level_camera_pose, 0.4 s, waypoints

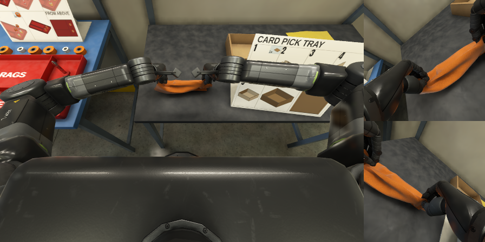R 109 500 404, -7 100 2, -10 -3 99, 0, tips 13 49 120, 21 57 125, 3 57 125, -12 51 121, -28 53 110. L -86 501 405, 7 100 3, -7 4 -100, 0, tips 18 -55 118, 23 -58 126, 4 -53 124, -13 -49 122, -28 -52 109. Base. Head 0 66. Camera 572, 0 92 39, 100 0 0
R527625351493600502490497599000t500500500i500500500m500500500r500500500l500500500 L479625351507600503493504400000t500500500i500500500m500500500r500500500l500500500 B500500500 E500500

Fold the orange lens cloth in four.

R527633341493600502489497599000t508527483i499477490m502489495 L478633341507600502493503400000t503477484i496525488m501508496r500499500l500499500 E501498
